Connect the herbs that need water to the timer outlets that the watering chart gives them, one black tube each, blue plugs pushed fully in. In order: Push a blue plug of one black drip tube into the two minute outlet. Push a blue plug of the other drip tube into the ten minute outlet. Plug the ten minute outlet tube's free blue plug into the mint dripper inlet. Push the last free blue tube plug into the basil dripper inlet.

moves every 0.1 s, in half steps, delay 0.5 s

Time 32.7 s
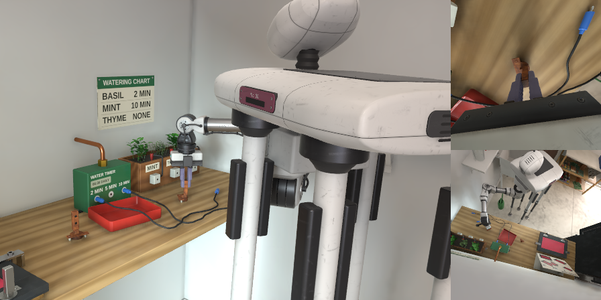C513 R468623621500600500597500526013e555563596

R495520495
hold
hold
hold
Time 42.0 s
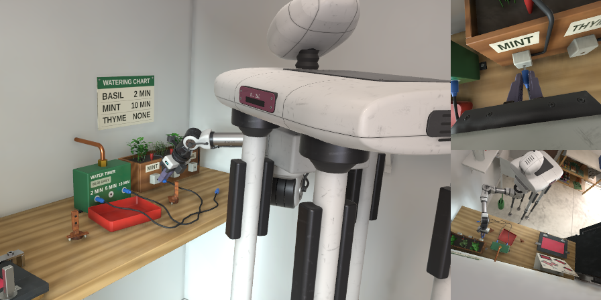C513 R443624642448578535555499584014e561572597

R486500510
R491498506
R497498503
R502498499
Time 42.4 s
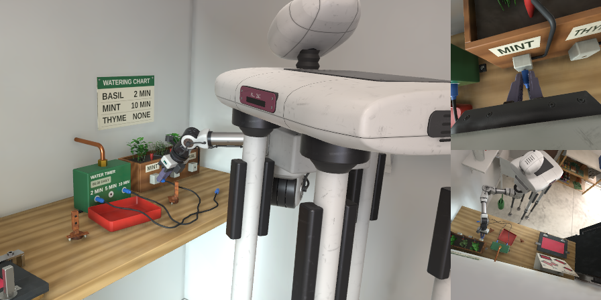C513 R441624643449579534555500584014e558572597

R503498497
hold
hold
R501498498500500500519
hold
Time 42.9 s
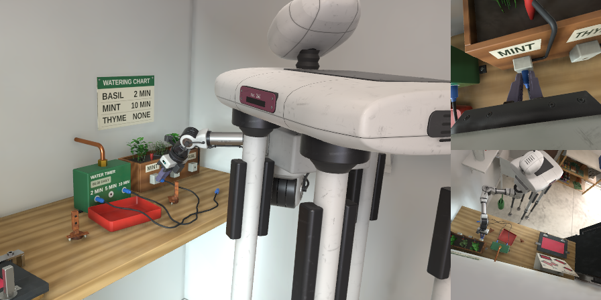C513 R441625643449579534555500584014e557572597

hold
hold
hold
hold
hold
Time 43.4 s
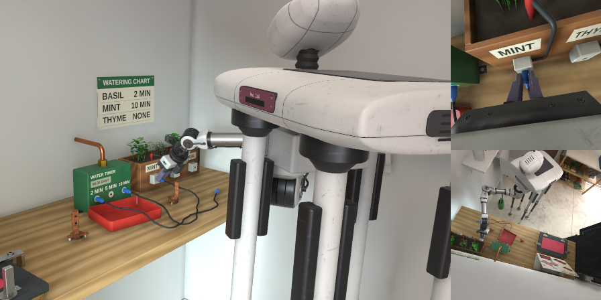C513 R441625643448578535555499583014e558572597

hold
R511490493500500500524
R524478488500502500500
R539466484500508500500
R549462481500516500500e543462483
R557466487500526500500e540454479
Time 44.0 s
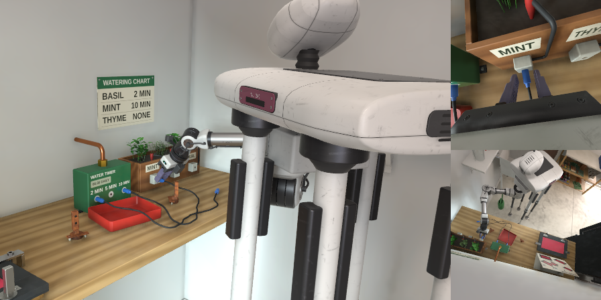C513 R441624643448578535555499584033e558572597

R558474493498534501500e532460481
R558482499498538499500
R559486503499538498500
R560492507499538498500
